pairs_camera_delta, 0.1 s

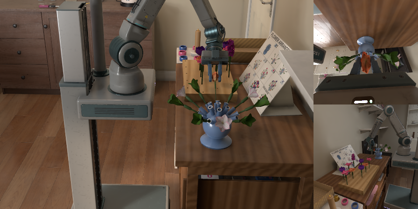R 244 -108 1749, -3 94 -33, 100 2 -4, 27. Base. Camera 889, 0 -89 -45

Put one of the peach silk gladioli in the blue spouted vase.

position x=+0 y=+13 z=-8 grip=-9 | base forward=+0 left=+0 turn_left=+0.0
